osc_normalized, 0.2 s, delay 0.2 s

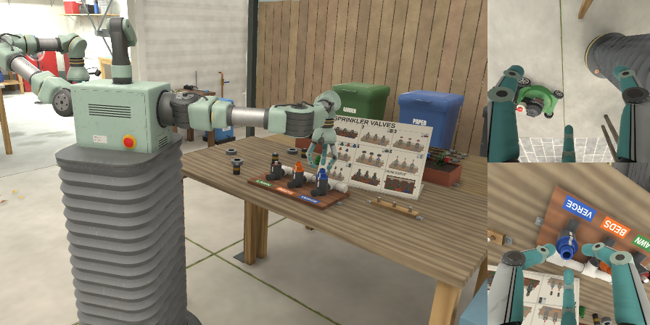R 308 -657 139, 0 1 -100, 57 82 1, 48, tips 0 -32 146, 28 16 146, -28 16 146. L 333 384 314, 0 0 -100, 0 -100 0, 142, tips 0 82 147, 71 -41 147, -71 -41 147. Base. Camera -1198 -711 644, 92 22 -32, 24 -97 2

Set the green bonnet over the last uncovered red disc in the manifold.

[-0.159, 0.253, -0.005, -0.002, -0.003, 0.477, 0.31, 0.000, 0.000, 0.000, 0.000, 0.000, 0.000, 0.000, 0.000, 0.000, 0.000, 0.000, 0.000, 0.000, 0.000, 0.000, -1.00, 0.000, 0.000, 0.000, 0.000, 0.000, 0.000, 0.000, 0.000, 0.000, 0.000, 0.000, 0.000]
